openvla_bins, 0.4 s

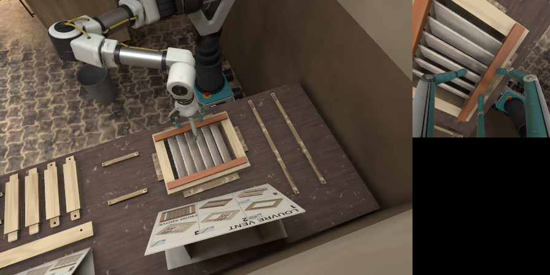R -58 -39 988, 5 44 90, -32 -84 43, 83, tips 0 -46 200, 42 24 201, -44 23 201. Base. Camera 930, -5 -44 -89

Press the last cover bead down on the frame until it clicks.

105 106 70 128 128 128 191 128 112 128 135 132 127 123 133 127 128 128 128
